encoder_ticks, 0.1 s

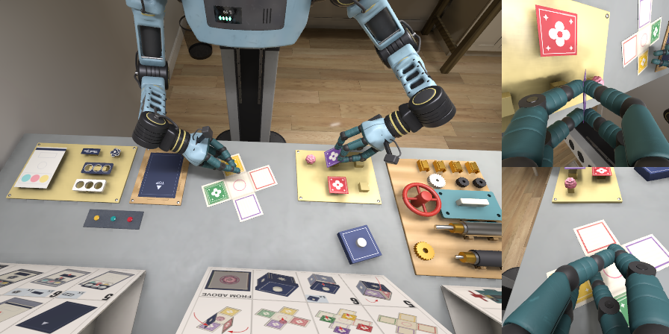R joints 3 14 -14 111 -114 88 -154, 388 -27 857, -2 81 -59, 100 2 0, 0, tips 19 23 123, 19 33 139, -19 12 140, -19 -12 140. L joints -15 46 17 117 88 -94 109, 358 277 880, 5 -63 -78, 4 -78 63, 0, tips 19 4 130, 19 -8 131, -19 -8 130, -19 4 130. Torso joints 688. Base. Camera 744 50 1445, -50 -3 -87, -6 100 0
2078,2207,1888,3314,746,3049,300,0,19,23,123,19,33,139,-19,12,140,-19,-12,140,1875,2572,2238,3381,3047,984,3284,0,19,4,130,19,-8,131,-19,-8,130,-19,4,130,688,0,0,2048

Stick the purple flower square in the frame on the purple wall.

2154,2189,1892,3228,751,3062,283,0,19,29,119,19,22,138,-19,12,140,-19,-11,140,1959,2524,2147,3406,3008,1043,3410,0,19,-3,127,19,3,126,-19,3,125,-19,-6,125,688,0,0,2048
